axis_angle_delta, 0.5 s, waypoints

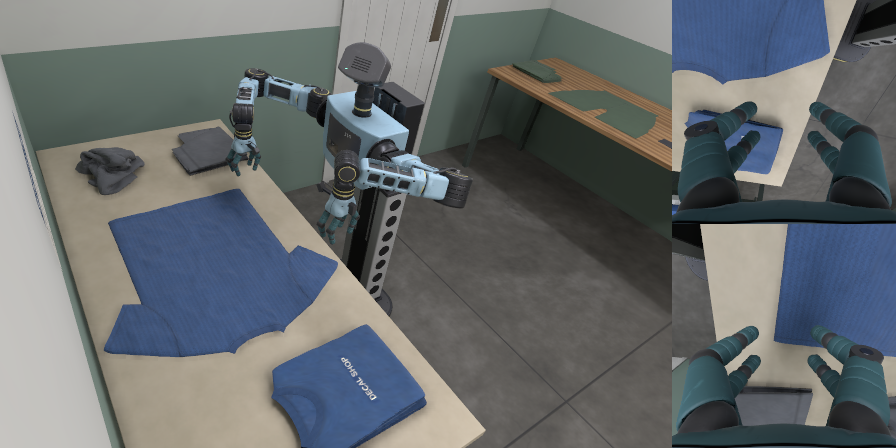R 400 -204 158, 0 0 -100, 99 15 0, 53, tips 19 -34 131, 19 36 131, -19 36 131, -19 -36 131. L 365 356 275, 0 0 -100, -97 -23 0, 54, tips 19 34 131, 19 -36 131, -19 -36 131, -19 36 131. Base. Camera 1003 1153 1148, -48 -60 -64, -84 54 12

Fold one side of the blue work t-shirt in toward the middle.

right position: 1.1 -2.4 -0.7; rotation: -0.04 -0.02 -1.00 7.7; gripper: 4.4; thumb: 0.0 0.4 0.0; index: 0.0 -0.5 0.0; middle: 0.0 -0.5 0.0; ring: 0.0 0.5 0.0
left position: 0.8 0.6 -0.4; rotation: 0.01 0.01 -1.00 7.6; gripper: 3.3; thumb: 0.0 -0.3 0.0; index: 0.0 0.6 0.0; middle: 0.0 0.6 0.0; ring: 0.0 -0.6 0.0
base: 0.0 0.0 0.0
